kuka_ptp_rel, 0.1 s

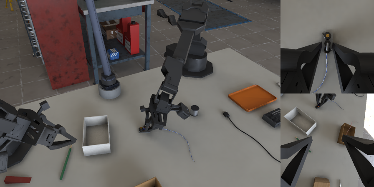R joints 8 -15 117 42 72 69, 347 -301 1038, 8 65 -75, 94 19 27, 66. L joints 57 36 79 21 61 103, 289 2 838, -21 -26 -94, -83 56 3, 22. Camera 775 -370 1482, -64 45 -62, 57 82 0

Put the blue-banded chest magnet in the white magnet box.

R: PTP_REL {A1 2.56, A2 0.14, A3 0.00, A4 -1.26, A5 -1.75, A6 -1.70}
R: GRIP(61.1)
L: PTP_REL {A1 -0.25, A2 -0.88, A3 -0.10, A4 -0.27, A5 1.22, A6 0.42}
